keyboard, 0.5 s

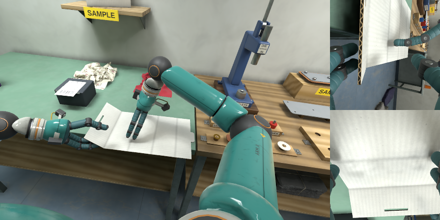R -76 427 465, -32 95 3, -11 -1 -99, 122, tips 0 -71 146, 12 67 148, -12 70 147. L -188 413 375, 85 43 32, 46 -89 -4, 69, tips 0 44 146, 12 -42 146, -12 -42 147. Base. Camera 458, 4 61 79, 100 -7 0

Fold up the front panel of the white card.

R> d15 f16 s1 j2 index 0 1 -1 L> d15 r29 s2
